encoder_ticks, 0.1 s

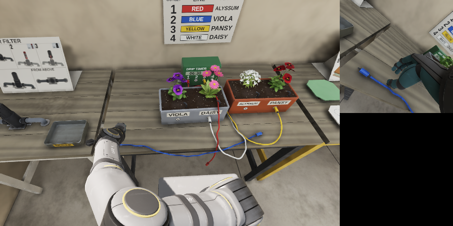R joints -108 49 -58 109 13 23 69, 365 356 922, 4 12 -99, 99 -17 2, 25, tips 13 20 104, 20 57 105, 5 58 105. Torso joints 595. Base. Head -3 53. Camera 13 157 1558, 60 -3 -80, -5 -100 0
815,2609,1385,3293,2191,2306,2834,25,13,20,104,20,57,105,5,58,105,595,0,0,2048,2016,2655

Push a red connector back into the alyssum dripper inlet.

814,2604,1383,3299,2190,2302,2832,25,13,20,105,20,58,105,5,58,105,595,-1,31,2048,2015,2655
